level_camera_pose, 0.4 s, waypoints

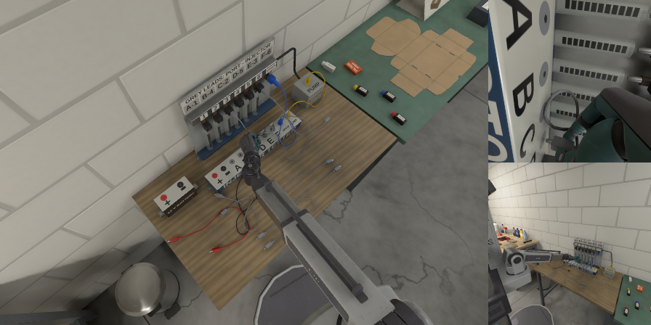R 34 1091 621, 54 52 66, -72 -12 68, 0, tips 15 39 122, 16 63 122, 7 33 70, -8 29 64, -17 30 56. Base. Camera 1949, -2 90 43, 100 2 0
R509773405554552566428488568000t500500500i500500500m500500500r500500500l500500500 B500500500

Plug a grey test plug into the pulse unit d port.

R509775405554552566428488568000t500511496i501490498r500500498l501500501
